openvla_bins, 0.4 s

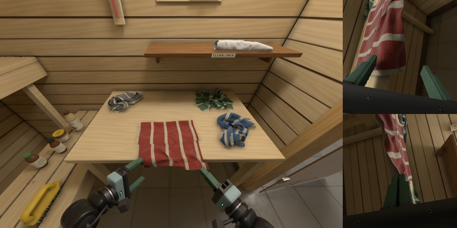R 124 222 439, -54 -51 67, -2 -79 -62, 2. L -128 234 473, 54 -22 81, 0 97 26, 84. Base. Head 0 42. Camera 1263, 0 -74 -67

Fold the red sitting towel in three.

128 128 128 128 128 128 1 128 128 131 176 129 128 194 128 128 128 128 128
